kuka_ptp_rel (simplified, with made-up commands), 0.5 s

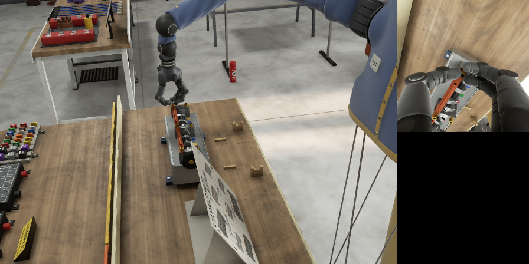R joints 111 62 -131 89 -68 9 -89, 743 -628 176, 0 0 -100, -91 -41 0, 3, tips 0 -15 159, 15 9 159, -15 13 160. Torso joints 821. Base. Camera 873 1090 1081, -12 -84 -52, -98 17 -5

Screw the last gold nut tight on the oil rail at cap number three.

PTP_REL {A1 -1.67, A2 1.66, A3 4.26, A4 0.96, A5 -2.79, A6 -1.53, A7 50.86}
GRIP(0.0)
SET_thumb({thumb_x 0.0, thumb_y 2.7, thumb_z -1.7})
SET_index({index_x 0.0, index_y -2.4, index_z -0.8})
SET_middle({middle_x 0.0, middle_y -2.7, middle_z -0.8})
SET_torso({t1 -7.4})
